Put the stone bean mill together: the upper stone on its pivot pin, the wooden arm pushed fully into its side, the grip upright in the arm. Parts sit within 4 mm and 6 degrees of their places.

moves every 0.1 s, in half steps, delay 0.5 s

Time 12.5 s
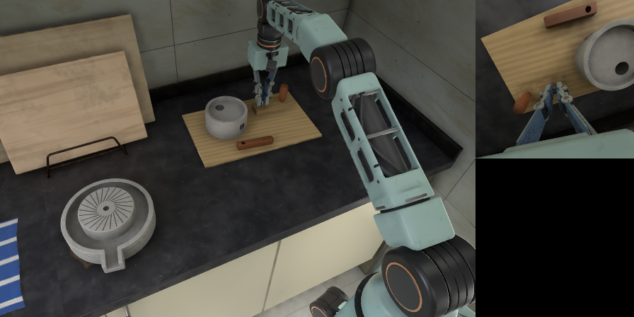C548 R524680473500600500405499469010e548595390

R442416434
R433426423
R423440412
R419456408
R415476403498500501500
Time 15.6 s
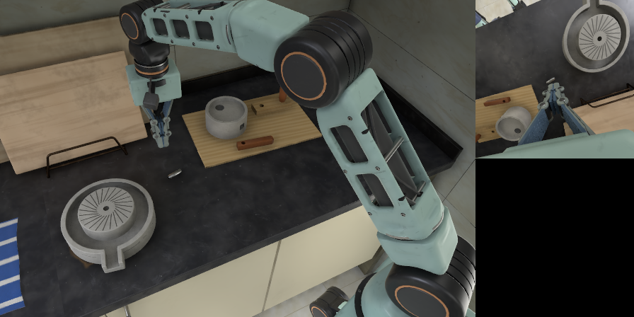C548 R461655402501600495409498458004e526567351

R501526502488438479500
R501524502492438477504
R499524503493436477500
R499524503497438475504
R502524504501438475500
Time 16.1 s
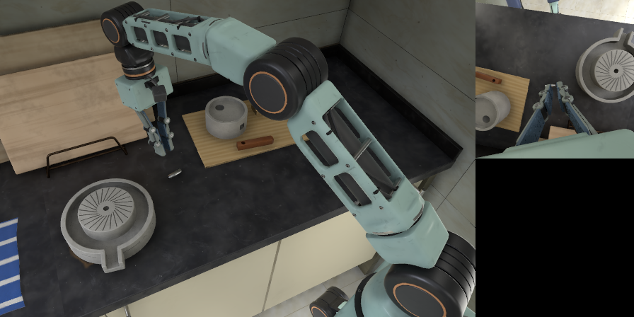C548 R462661402522596485445499417014e515586360

R502524504504438476504
R500522504507438477500
R500522504507438477500
R499520503508442481503
R499518503510448484504
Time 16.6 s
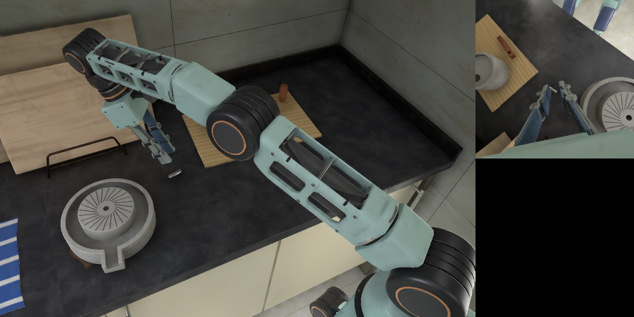C548 R462667403546589497494499400026e504603359

R499514503510462489500
R499508503507474492500
R499504503
R500502500500496500500
R500500500
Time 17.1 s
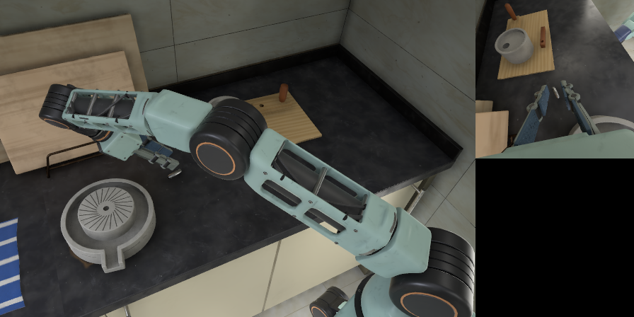C548 R462674404556575535554500416034e500595344

hold
hold
hold
hold
R499520498
